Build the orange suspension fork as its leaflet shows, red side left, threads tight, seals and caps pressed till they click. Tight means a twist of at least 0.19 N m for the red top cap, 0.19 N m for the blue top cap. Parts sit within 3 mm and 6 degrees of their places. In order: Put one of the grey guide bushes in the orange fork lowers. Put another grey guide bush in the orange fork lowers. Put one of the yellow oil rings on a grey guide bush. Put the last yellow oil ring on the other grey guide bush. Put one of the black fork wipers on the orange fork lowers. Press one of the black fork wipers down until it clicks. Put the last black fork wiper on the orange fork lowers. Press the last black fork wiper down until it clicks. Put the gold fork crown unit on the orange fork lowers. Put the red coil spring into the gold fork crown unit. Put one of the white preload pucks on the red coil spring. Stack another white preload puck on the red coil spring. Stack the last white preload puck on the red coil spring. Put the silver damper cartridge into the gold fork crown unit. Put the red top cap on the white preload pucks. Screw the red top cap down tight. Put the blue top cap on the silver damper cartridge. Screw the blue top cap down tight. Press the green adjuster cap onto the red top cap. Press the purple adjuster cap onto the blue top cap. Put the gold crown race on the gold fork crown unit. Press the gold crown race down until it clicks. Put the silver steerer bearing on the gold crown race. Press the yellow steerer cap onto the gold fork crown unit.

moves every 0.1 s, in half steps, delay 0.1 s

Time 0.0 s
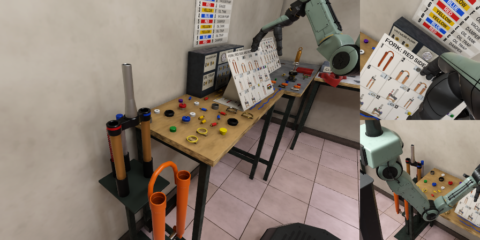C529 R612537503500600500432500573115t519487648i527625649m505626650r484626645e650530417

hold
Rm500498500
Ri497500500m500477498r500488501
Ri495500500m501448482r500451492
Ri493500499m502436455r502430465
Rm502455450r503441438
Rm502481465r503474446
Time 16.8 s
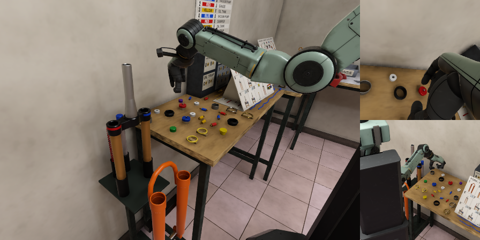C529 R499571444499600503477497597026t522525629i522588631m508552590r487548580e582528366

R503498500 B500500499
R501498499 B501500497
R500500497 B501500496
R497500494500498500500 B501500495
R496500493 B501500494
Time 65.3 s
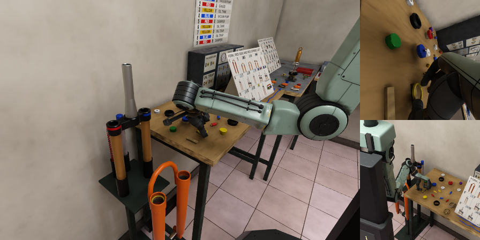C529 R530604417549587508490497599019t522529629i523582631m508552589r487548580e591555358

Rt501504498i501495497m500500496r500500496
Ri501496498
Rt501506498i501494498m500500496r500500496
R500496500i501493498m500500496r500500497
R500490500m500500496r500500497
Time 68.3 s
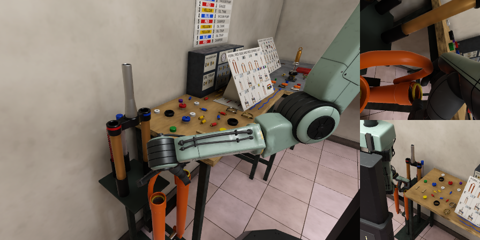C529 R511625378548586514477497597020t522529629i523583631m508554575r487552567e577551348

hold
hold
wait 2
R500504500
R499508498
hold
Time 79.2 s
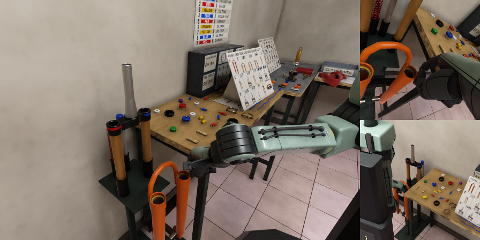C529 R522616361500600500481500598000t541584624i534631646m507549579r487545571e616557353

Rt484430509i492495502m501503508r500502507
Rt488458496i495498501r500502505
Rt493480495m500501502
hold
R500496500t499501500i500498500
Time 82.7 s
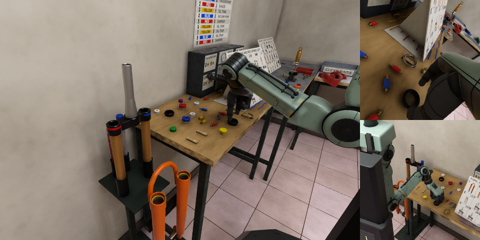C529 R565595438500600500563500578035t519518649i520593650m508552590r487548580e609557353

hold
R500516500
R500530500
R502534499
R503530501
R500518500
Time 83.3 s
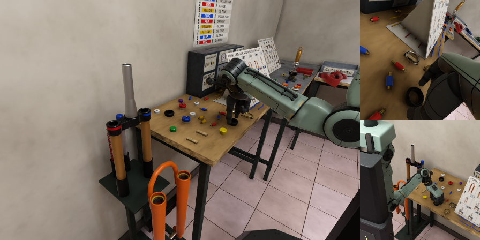C529 R565601438500600500563500578035t519518649i520593650m508552590r487548580e610557352

R500506500
hold
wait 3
Rt500504500i500496500
Rt500505500i500495500
Rt500505500i500495500
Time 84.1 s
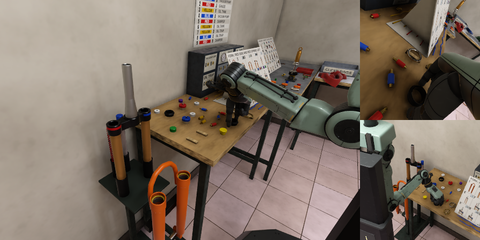C529 R565602439500600500563500578033t520520649i520591650m508552590r487548580e610557352

Rt500504500i500495500
Rt500504500i500494500
Rt500501500i500497500
Rt501506499i501493499m500500498r500500498
Rt501511498i502489498m500499496r500500496
Rt501513497i502488497
R500496500t500514497i501486497m500500496r500500496
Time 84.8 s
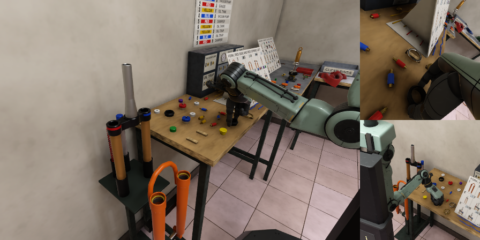C529 R565602439500600500563500578026t520524649i520587650m508552587r487548577e610557352

R500488500m500500496r500500497
R500478500t501514498m500500496r500500497
R500478500m500500496r500501497
hold
Rm500500496r500501497
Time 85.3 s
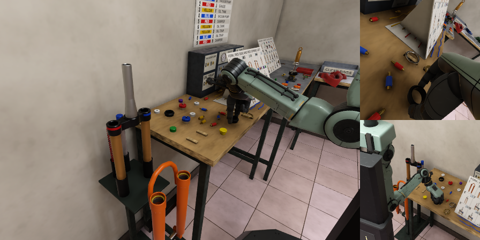C529 R565599439500600500563500578025t519525648i519586650m508552581r487549572e610557352

hold
Rm500501497r500501497
R500494500
R500482500e498484501
R500468500m500501499r500501499e498466501
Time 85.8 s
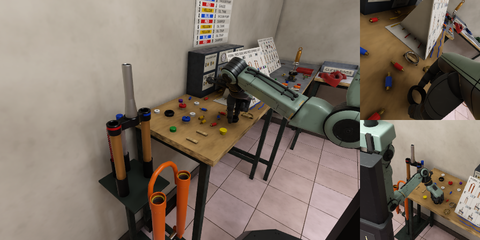C529 R565597439500600500563500578026t519525649i519586650m508553577r487550568e610556352

R500462500e500458500
R500468500e500466500
R500482500e500480500
hold
hold
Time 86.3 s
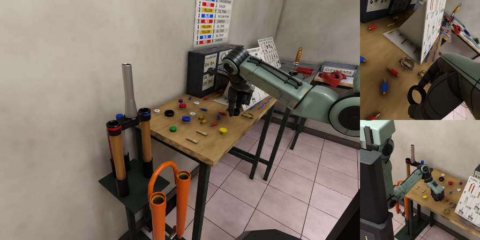C529 R565590439500600500563500578026t519525649i519586650m508554576r486551567e610548352

hold
hold
R469496476498498501500
R434492454497498504500
R416490450499496507500
R411490453499494510500
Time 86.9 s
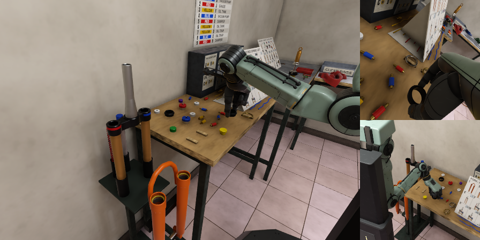C529 R556589432498600500562501578026t519525649i519586650m508554576r486551567e607548354

R412492450495492512500
R414494446494492514500
R419498439494490514500
R424500434494490514500
R431506426495490516500
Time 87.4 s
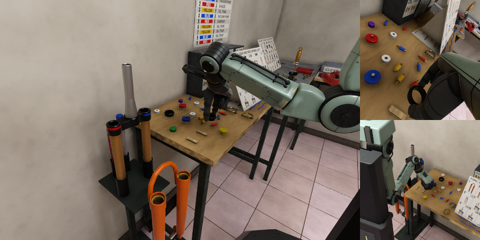C529 R532587417487599497555510583026t519525649i519586650m508554576r486551567e602548356

R438512420494492514500
R449518414495494512500
R456522410497494511500
R464530408497496506500
R469534408
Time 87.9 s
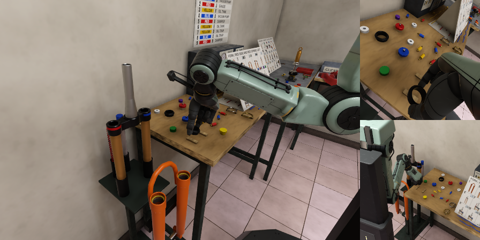C529 R517591396477597494549517586026t519525649i519586650m508554576r486551567e602548354

R472538410497500499500
R476542413500502496500
R474546414500506491500
R470550419501508486500
R465548435500508484500
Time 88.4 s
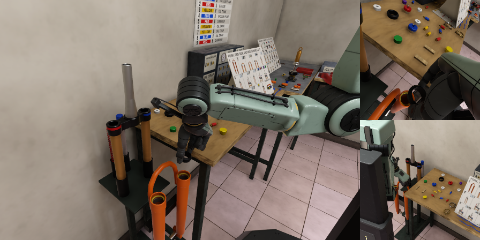C529 R509603370481598495552514584026t519525649i519586650m508554576r486551567e591546350

R464542451501510486500
R465538460501510486500
R465532469501506488500
R464524476501504490500
R465522481501506493500
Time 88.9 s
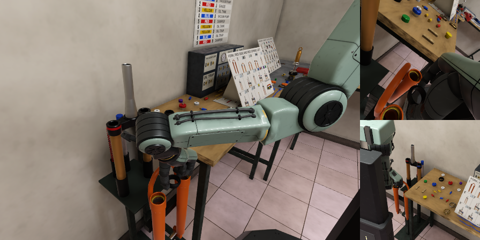C529 R499615358494600499560504580026t519525649i519586650m508554576r486551567e569539344

R463520481501506493500
R464518479
R464516476501502497500
R478508485
R492500493
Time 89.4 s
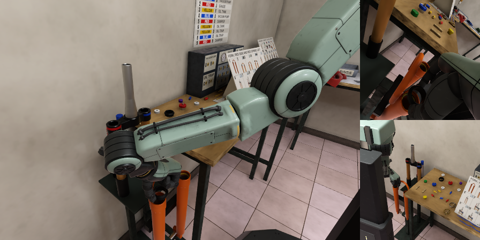C529 R491620353500600501563500578026t519525649i519586650m508554576r486551567e553530340

hold
hold
hold
hold
R501506502
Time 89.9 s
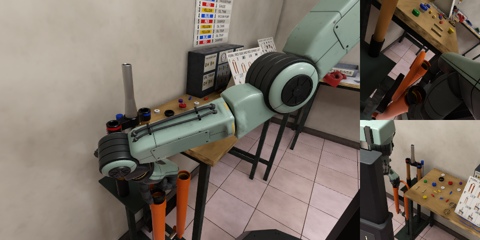C529 R490620352500600501563500578026t519525649i519586650m508554576r486551567e551529340

R502512504
R501514502
R498512501
R498510501
R500508500
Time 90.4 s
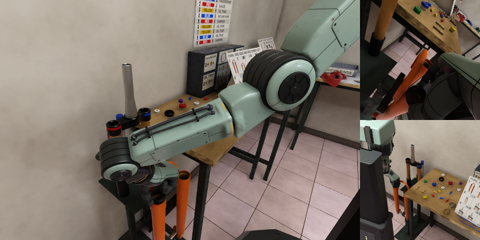C529 R490623352500600501563500578026t519525649i519586650m508554576r486551567e549527340

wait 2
R500500500
hold
Rt501510498i501490498
Rt500503500i500497500
Rt500499500i500501500
hold
Rt500499500
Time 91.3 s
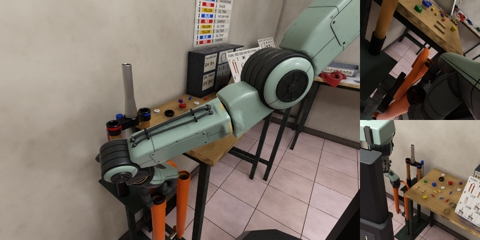C529 R490624352500600501563500578029t519523649i519588650m508554576r486551567e548526340

Ri500501500
Rt500497500i500503500
Rt500496500i500504500
Rt500497500m500499502r500499502
Rm500499507r500498506
Rr500499506
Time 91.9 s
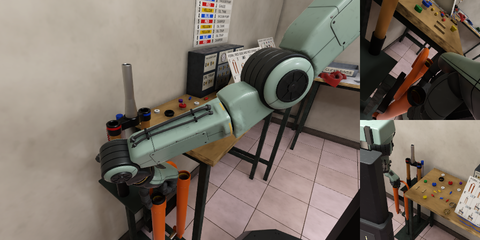C529 R490624352500600500563500578034t519519649i519592650m508553576r487551568e548526340

R500498500m500500507r500499507
R500492500m500500507r500499506
R499482498m500500506r500499505
R501474497499500498500
R502480499r500500502
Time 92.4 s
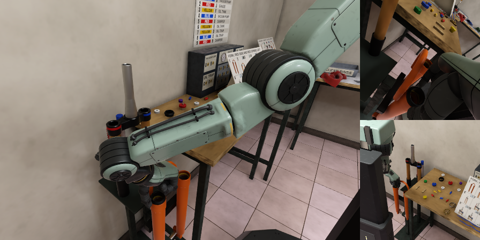C529 R490621352500600500563500578034t519519649i519593650m508552589r487548578e551528340

Rr500500501
hold
hold
Rt500502500i500498500
R500500500t500506500i500495500
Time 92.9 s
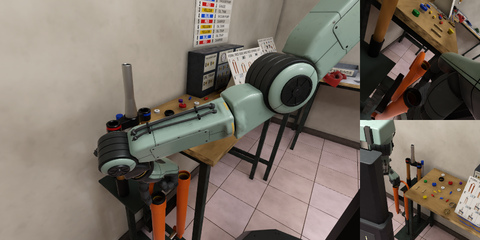C529 R490620352500600500563500578034t519519649i519593650m508552589r487548580e551529340

Rt500509500i500491500
Rt501511500i501490500
Rt501500500i500499500
Rt501504499i501495499m500500499r500500499
Rt499500500i500498500m500500501r500500501
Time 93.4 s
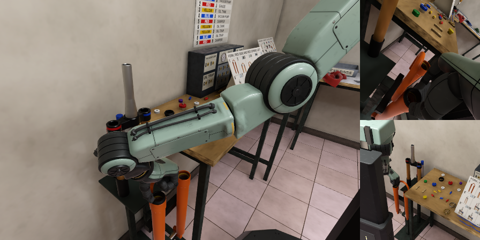C529 R490620352500600500563500578021t520528649i520584650m508552589r487548580e551529340

Rt499504500i500496500r500500501
Rt500503500i500497500
Rt500502500i500498500r500500499
Rt501506499i501494499m500500498r500500498
Rt500502500i500499500m499500500r500500499
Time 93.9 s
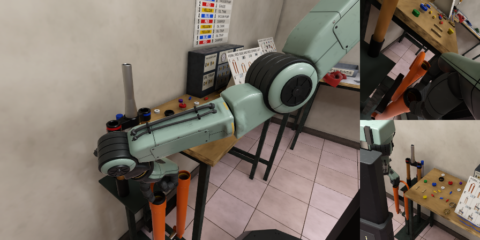C529 R490620352500600500563500578014t520533648i521578650m508552589r487548579e551529340

Rt500503499i500497499m500500499
Rt500499501i500502501m500500501r500500501
Rt500502500i500499500
Rt501506499i501494499m500500497r500500497
Rt500499500i500501500m500500501r500500501
R500502500m500500501r500500501
R500504500
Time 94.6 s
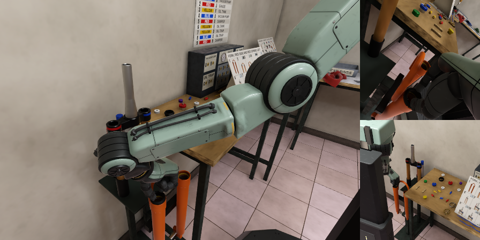C529 R490620352500600500563500578006t520538648i521574649m508552588r487548578e551529340

R500508500
R500510500
R498508501
R499510498i499500500
hold
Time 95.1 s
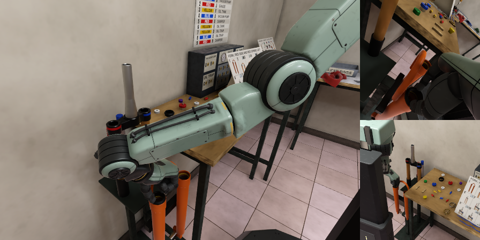C529 R490621352500600500563499578012t520534648i521579650m508552590r487548580e549527340

R500510500
hold
hold
R500500500i500500501
R500492500
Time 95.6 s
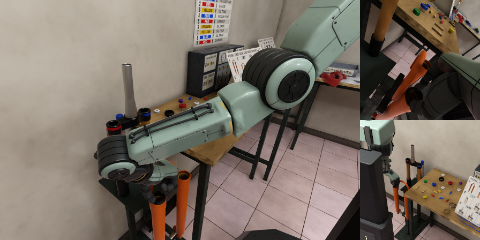C529 R490621352501600501563499578013t520534649i520579650m508552590r487548580e549527340

R500480500
R500470500
R502478499i500500499
hold
hold
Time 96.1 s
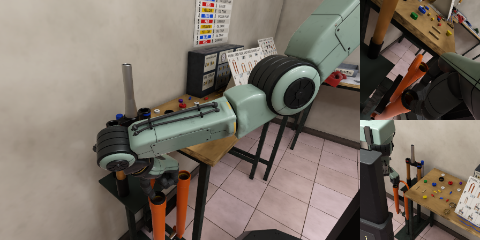C529 R490616352500600500563500578013t520534649i521579650m508552590r487548580e553530340

hold
hold
hold
hold
R500498500
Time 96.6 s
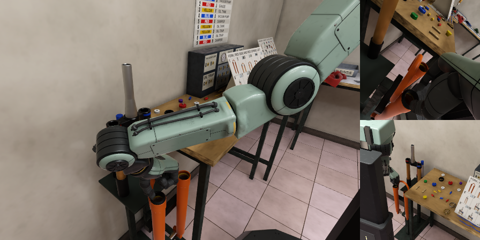C529 R490616352500600500563500578013t520534649i521579650m508552590r487548580e553530340

hold
hold
R509488504498496505500t500497500i500503500
R517476507498492508500t500494500i499506500
R524474510499490510500t500491500i499509500
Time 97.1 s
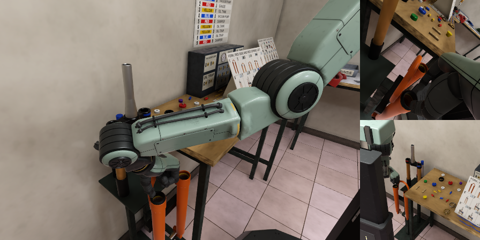C529 R491614352498600499561502579015t519532649i521580650m508552590r487548580e556532341

R523472513499490510500t500489500i499510500
R527472529497484506500t500491500i499509500
R532472546497478506500t500494500
R537470560496476505500i500503500
R538466575496474502500
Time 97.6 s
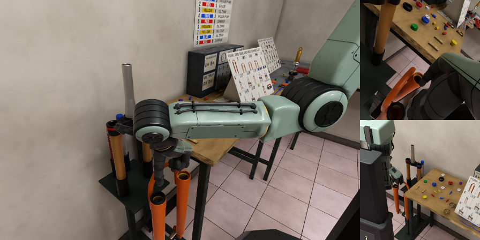C529 R499605362491599494546509588034t519519649i519593650m508552590r487548580e579543347

R538464587500474500500
R534464593501474497500
R528466594502474495500
R521468598504476491500
R517470600505478488500
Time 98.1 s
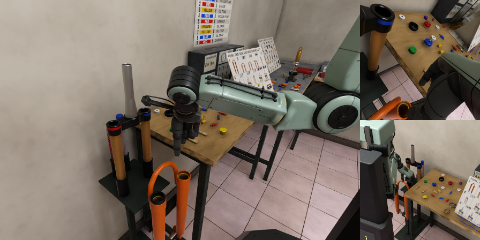C529 R508595387496600491523509597035t519519649i519594650m508552590r487548580e592547353

R513474600506478486500
R507478601506478486500
R499482603506480481500
R490484603506480478500
R483490603508480477500
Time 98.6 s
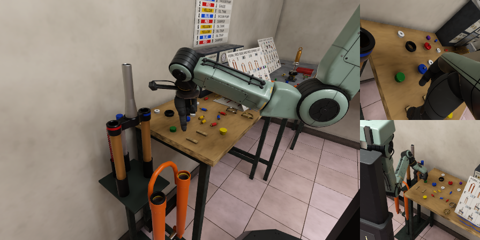C529 R509589415514599495504504600035t519519649i519594650m508552590r487548580e585545360

R474496600509480475500
R465502596508480473500
R459508588506482474500
R458514575506484478500
R458516561506484481500
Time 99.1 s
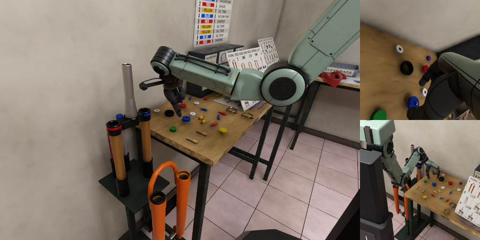C529 R501590440538593504487501599035t519519649i519594650m508552590r487549580e566536372

R460516553505486484500
R463516554504488486500
R468518554503490489500
R476514545503492494500
R489506522
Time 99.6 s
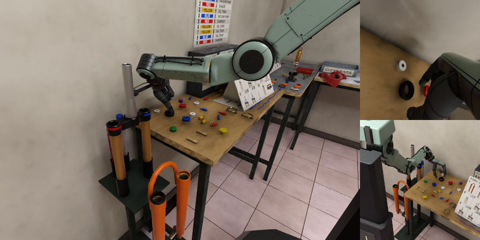C529 R493595455549586511477501597035t519519649i519594650m508552590r487549580e550523382

hold
hold
R500500500
R498508501
R498522501
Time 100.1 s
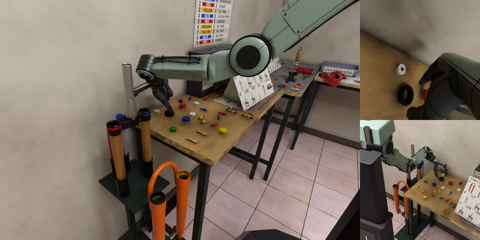C529 R493595455548587512477500597035t519519649i519594650m508552590r487549580e550523382

R500530500
R502532499
R500526500
R500512500
hold
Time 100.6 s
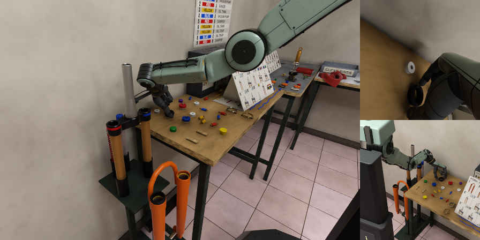C529 R493602455549587512477500597035t519519649i519594650m508552590r487549580e548520383

R500500500
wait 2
Rt500504500i500497500
Rt500506500i500495500
hold
Rt500504500i500495500
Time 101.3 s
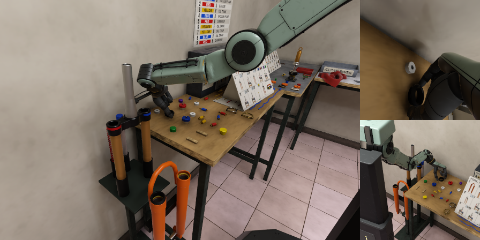C529 R493602455548587512477500597031t519522649i520591650m508552590r487549580e548520383

Rt500503500i500495500
Rt500501500i500498500
Rt501506499i501494499m500500498r500500498
Rt501511498i501490498m500499496r500500496
R500498500t501512498i502489498
R500496500t501513498i502487498m500500496r500500496
R500490500m500500496r500500497
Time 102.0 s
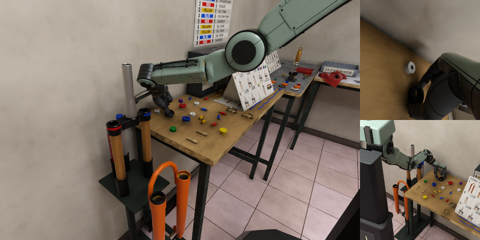C529 R493602455548587512477500597025t520525649i520588650m508552585r487549576e548521383

R500480500m500500496r500500497
R500478500i501488498m500500496r500501497
R500488500
Rm500500496r500501497
R500500500
